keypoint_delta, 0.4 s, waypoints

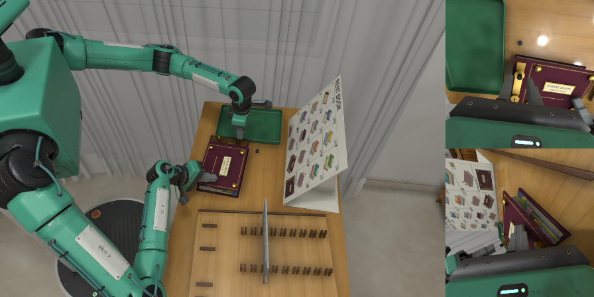R -61 949 629, 76 57 30, -53 82 -21, 0. L 44 898 799, 0 100 0, -23 0 -97, 28. Base. Camera 1014, -2 78 63, 100 3 0

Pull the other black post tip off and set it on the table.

R500501500500500500500500500 L495533501498500499498500499 B500500500
